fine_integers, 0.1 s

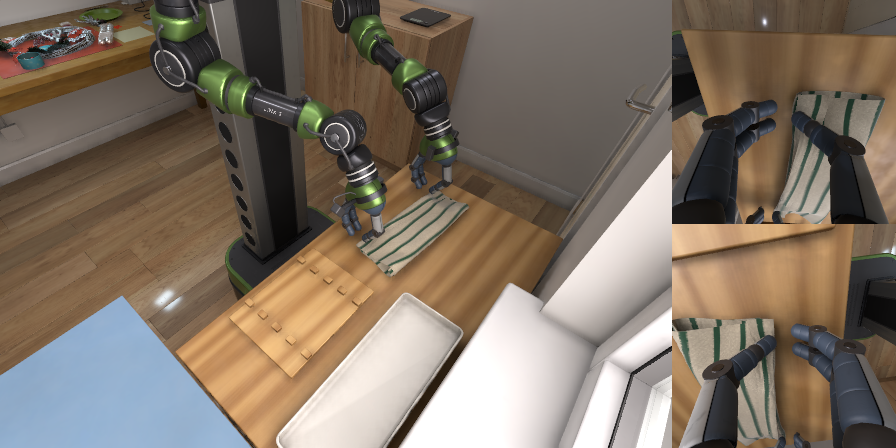R 399 -128 28, -4 0 -100, -100 2 4, 16, tips 0 -17 146, 12 16 147, -12 16 147. L 415 114 28, -4 0 -100, 100 -2 -4, 16, tips 0 17 146, 12 -16 146, -12 -16 146. Base. Camera 733 -570 626, -47 51 -72, 72 69 2
39910,-12847,2777,21766,-22289,-398,1614,0,-1707,14558,1151,1620,14664,-1152,1614,14651,41498,11350,2815,-22244,-21803,426,1590,0,1708,14567,1152,-1583,14647,-1151,-1602,14646,0,0,0

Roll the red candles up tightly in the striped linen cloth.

38568,-12818,3392,21953,-22467,-50,4196,0,-3382,14560,1151,3241,14665,-1151,3236,14653,40238,11285,3394,-22419,-21978,64,4208,0,3383,14569,1151,-3255,14648,-1151,-3221,14645,0,0,1
